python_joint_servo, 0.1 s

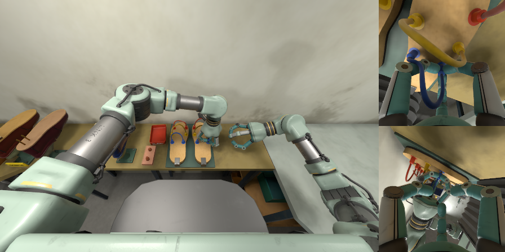R joints 24 45 -18 100 133 -93 -123, 457 -194 93, 8 87 -48, -100 10 1, 37, tips 0 -27 133, 22 13 133, -23 13 133. L joints 86 -3 -103 79 115 -92 -98, 471 -100 41, 2 1 -100, 87 -48 1, 7, tips 0 11 131, 10 -6 132, -11 -5 132. Torso joints 370. Base. Head 0 49. Camera 103 -3 582, 66 0 -75, 0 -100 0
right.servo_j([0.418, 0.792, -0.307, 1.746, 2.314, -1.616, -2.154])
right.gripper.move(0.037)
right.move_thumb(0.000, -0.027, 0.133)
right.move_index(0.022, 0.013, 0.133)
right.move_middle(-0.023, 0.013, 0.133)
left.servo_j([1.507, -0.061, -1.800, 1.383, 2.004, -1.601, -1.713])
left.gripper.move(0.007)
left.move_thumb(0.000, 0.011, 0.131)
left.move_index(0.010, -0.006, 0.132)
left.move_middle(-0.011, -0.005, 0.132)
torso.move(0.370)
base.move(0.000, 0.000, 0.000)
head.move(0.001, 0.849)

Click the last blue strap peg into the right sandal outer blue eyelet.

right.servo_j([0.419, 0.791, -0.307, 1.745, 2.314, -1.616, -2.154])
right.gripper.move(0.036)
right.move_thumb(0.000, -0.026, 0.132)
right.move_index(0.023, 0.013, 0.133)
left.servo_j([1.490, -0.061, -1.802, 1.372, 1.990, -1.593, -1.726])
left.gripper.move(0.000)
left.move_thumb(0.000, -0.003, 0.121)
left.move_index(-0.010, 0.006, 0.112)
left.move_middle(0.010, 0.006, 0.112)
